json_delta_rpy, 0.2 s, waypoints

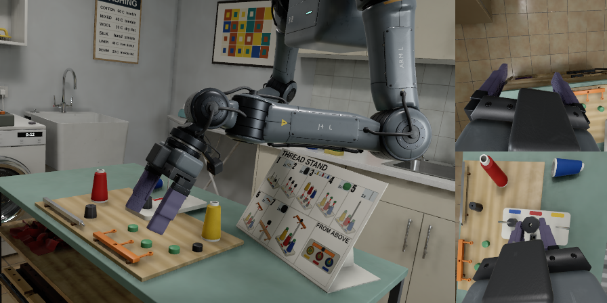R 363 -332 984, 43 -34 -84, -61 -79 0, 34. L 427 333 1037, 44 18 -88, 39 -92 0, 94. Base. Camera 419 979 1280, -18 -97 -19, -98 16 10

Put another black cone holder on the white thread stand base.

{"right": {"position": {"x": -0.7, "y": -0.1, "z": -9.8}, "rotation": {"roll": -0.1, "pitch": 0.0, "yaw": 0.0}, "grip": 0.00}, "left": {"position": {"x": 0.2, "y": 0.0, "z": 0.4}}, "base": {"forward": 0.2, "left": 0.2, "turn_left": 0.0}}
